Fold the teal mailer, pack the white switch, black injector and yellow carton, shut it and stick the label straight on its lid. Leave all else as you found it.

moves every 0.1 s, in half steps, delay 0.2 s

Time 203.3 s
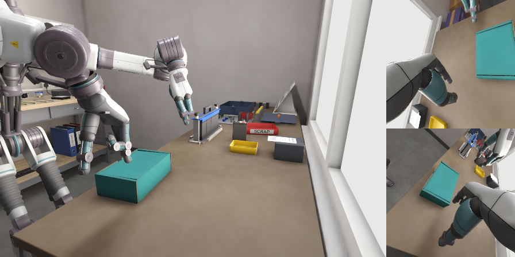C515 R445552367503596474545522587080t521489653i521626654m508554593e334464321 L498541449523593529480475595013t522466653i523419654m509446592e462498568

L594512552526566479500t499505501i499495501m500500501
L598508550528564479500t500503501
L596510551529566476500
L590512551529566476500i500499501e498486507
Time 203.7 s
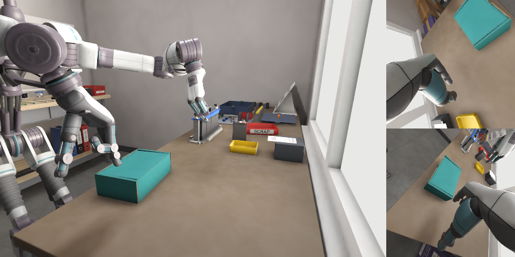C515 R443552365506595470547524585085t521486652i522629653m508554593e330463320 L519541459550582528519459589014t521466653i523418654m509446592e461495570

L588520552529564476500e497490510
L590526551531562475500e498494507
L591540553532558477500e498502505
L590546551532554477500e497504503
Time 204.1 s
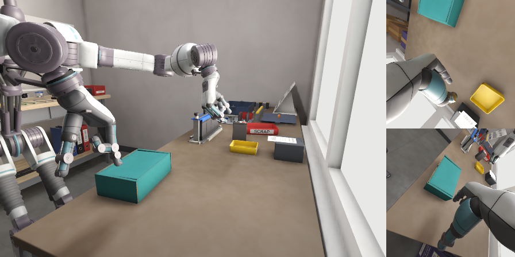C515 R443552365505595471546524585085t521486652i522629653m508554593e331463320 L539544468573567515545437563016t521468653i523417655m509446592e461494571

L585550549530552478500
R498502501 L577552546528550479500
L571546541526544479500
L561540537523538481500
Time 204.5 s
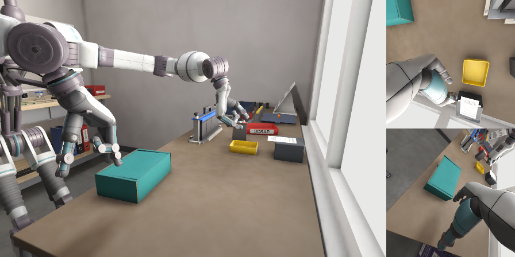C515 R443552365505595471546524585085t521486652i522629653m508554593e331463320 L558553478585553498551419530016t521468653i523417655m509446592e461495571

L536528523515524488500
hold
L500500500
hold
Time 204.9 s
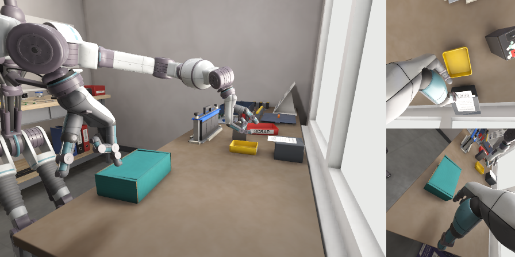C515 R443552365505595470546524585085t521486652i522629653m508554593e330463320 L567558482588546487548413512016t521468653i523417655m509446592e460497572

L500500500500500500500
hold
hold
R498500501
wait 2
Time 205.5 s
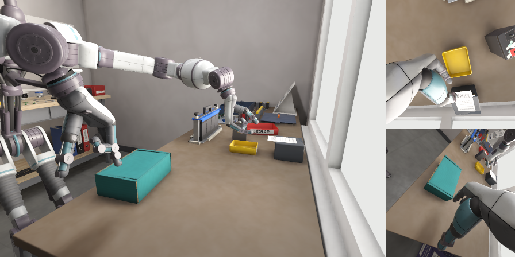C515 R443552365505595471546524585085t521486652i522629653m508554593e331463320 L566558482588546487548413512016t521468653i523417655m509446592e460497572

hold
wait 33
Rt500499500i500502500
Rt501493497i501510496m499504512
Rt501483491i504520489m498530538
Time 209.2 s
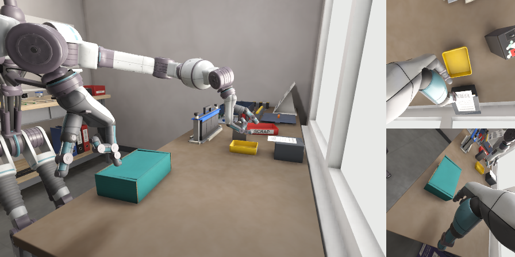C515 R443552365505595471546524585085t521486652i522629653m508554593e330463320 L566558482588546487548413512016t521468653i523417655m509446592e460497572

Rt502475483i507525482m497575544
Rt503478482i507523481m498589526
Rt500486487i504511489m500568502
Rt497494494i502505494m501532493
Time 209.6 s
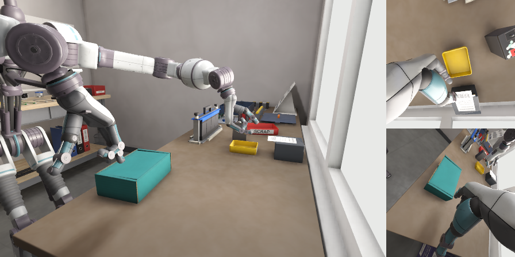C515 R443552365505595471546524585119t523465639i527651640m506604640e330463320 L566558482588546487548413512016t521468653i523417655m509446592e460497572

Rt497498498i500501498m500517493
Rt499499499
L513514501
L543546505499500498500
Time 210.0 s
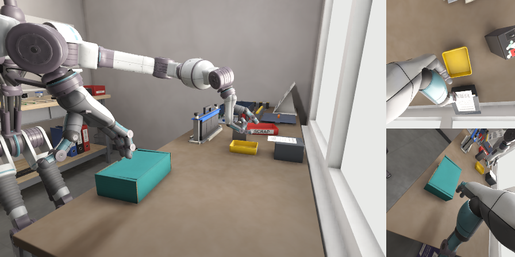C515 R443552365505595471546524585119t521456630i530660631m506657633e330463320 L566558482588546487548413512016t521468653i523417655m509446592e460497572

L566564505499500496500
L572556498e517520449
L566530488
R499500498 L556510483499500498500
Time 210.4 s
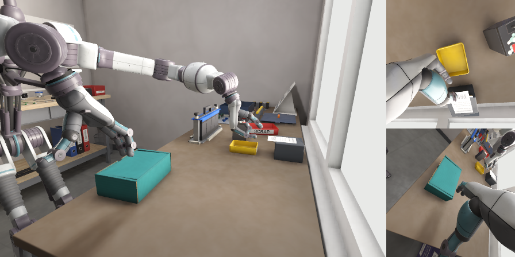C515 R443552365505595470546524585119t521455630i530660631m506660632e330463320 L576567483588545487546412512016t521468653i523417655m509446592e463501564

L540500483
hold
L506500498
hold
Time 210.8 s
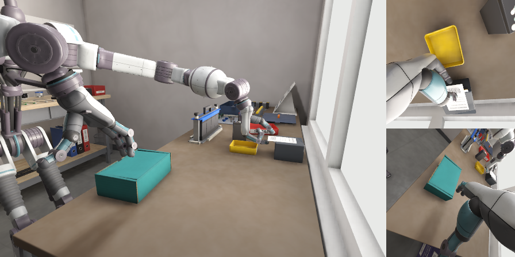C515 R443552365505595470546524585119t521455630i530660631m506660632e330463320 L585569480589545487546412513016t521468653i523417655m509446592e465502556

Lt500496500i500504500
Lt500494500i501506500
Li501506500
Lt500495500i501506500
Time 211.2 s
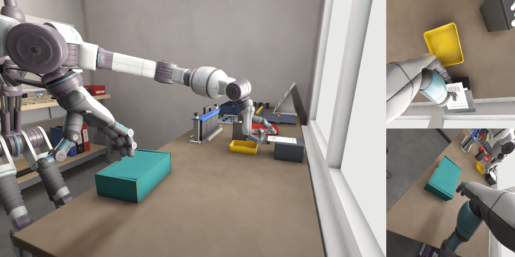C515 R443552365505595471546524585119t521455630i530660631m506660632e330463320 L586569480589544487546412513013t522466653i523419655m509446592e465502555

Lt500495500i500506500
Lt500495500i500506500
Lt500495500i501506500
Lt500495500i501506500
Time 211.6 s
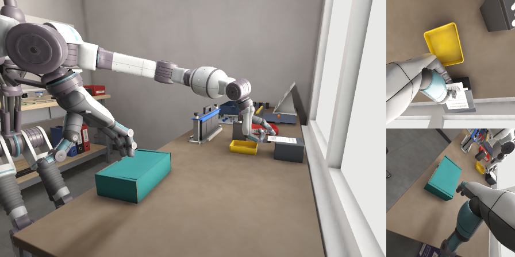C515 R443552365505595471546524585119t521455630i530660631m506660632e330463320 L586569480589544487546412512002t522459653i524426655m509446592e465502555

Lt500495500i501506500
Lt499495500
Lt499495500
Lt500495498i501507498
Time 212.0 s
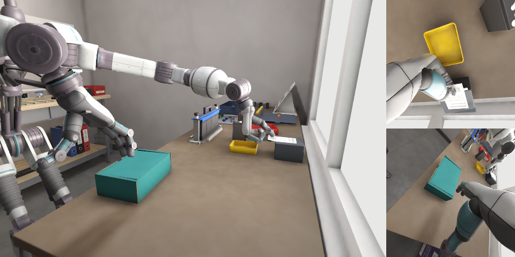C515 R443552365505595471546524585119t521455630i530660631m506660632e330463320 L586569480589544487546412512000t522453654i525433656m509446592e465502555

Lt502483493i503520492m500500497
Lt504471486i506531485m500501496
Lt505466484i507532483m500500496
R498500501t500504502i500496503m500496503 L492482501m500500496
